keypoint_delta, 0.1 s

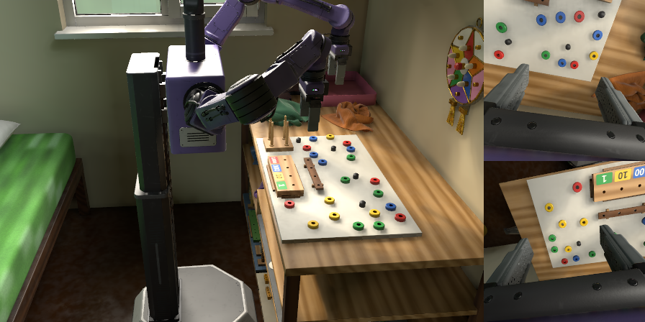R 193 572 1290, 0 100 0, -10 0 99, 94. L 343 589 1716, 0 100 0, -10 0 99, 94. Base. Camera 920, 0 48 88, 100 0 0

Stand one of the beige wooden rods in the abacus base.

R499499501501500500501500500 L499500502501500499501500499 B505500482
